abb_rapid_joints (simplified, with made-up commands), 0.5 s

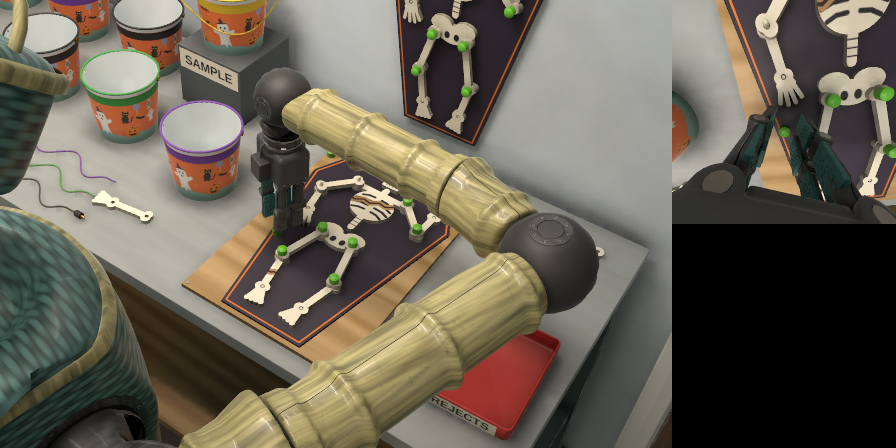R joints 96 13 84 104 95 84 -75, 614 172 52, 0 0 -100, -26 -97 0, 28. Torso joints 512. Camera -102 -589 1057, 53 47 -70, 70 -71 5
MoveAbsJ [95.8,13.3,84.1,104.2,94.6,84.2,-74.7], v10, fine, tool0;
g_MoveTo 28.4;
Set_torso [511.9];

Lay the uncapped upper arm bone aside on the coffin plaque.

MoveAbsJ [95.3,10.8,84.2,87.8,95.8,85.4,-74.7], v300, fine, tool0;
